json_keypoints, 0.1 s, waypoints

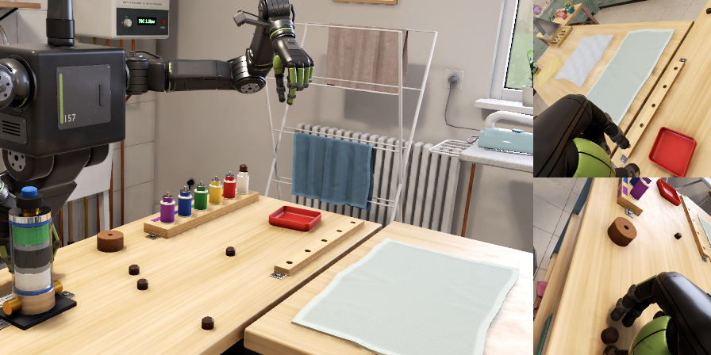R 371 -382 29, 0 -1 -100, 33 95 -1, 27, tips 15 26 124, 24 67 126, 6 68 125, -10 40 66, -22 39 60. L 520 220 283, 0 0 -100, -88 47 0, 8, tips 15 -30 125, 16 -64 126, 6 -43 74, -10 -40 66, -21 -39 59. Base. Camera 1220 -1014 476, -50 83 -26, 85 53 6
{"right": {"points": [370.5, -381.2, 149.0, 363.0, -404.6, 29.2, 378.4, -360.1, 28.9], "thumb": [14.8, 25.6, 124.4], "index": [23.9, 66.9, 125.6], "middle": [6.2, 68.5, 125.1], "ring": [-10.0, 40.3, 65.8], "little": [-21.6, 38.6, 59.8]}, "left": {"points": [520.5, 219.6, 402.7, 508.0, 226.4, 282.7, 532.9, 213.0, 282.7], "thumb": [15.0, -30.3, 124.5], "index": [15.6, -64.1, 126.0], "middle": [6.3, -43.0, 73.7], "ring": [-10.1, -40.0, 65.8], "little": [-21.1, -39.2, 59.4]}, "base": [0.0, 0.0, 0.000]}

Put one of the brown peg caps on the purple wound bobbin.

{"right": {"points": [369.5, -382.7, 136.5, 364.1, -398.7, 16.4, 375.8, -365.8, 16.6], "thumb": [14.8, 31.8, 124.5], "index": [23.9, 58.8, 125.6], "middle": [6.2, 61.5, 125.1], "ring": [-10.1, 40.4, 64.0], "little": [-21.3, 38.6, 59.8]}, "left": {"points": [520.8, 220.6, 402.7, 507.8, 226.8, 282.7, 532.9, 213.3, 282.7], "thumb": [15.0, -30.3, 124.7], "index": [15.0, -65.2, 125.3], "middle": [6.2, -43.1, 73.9], "ring": [-10.2, -40.2, 64.8], "little": [-21.1, -39.2, 58.7]}, "base": [0.0, -0.1, 0.000]}
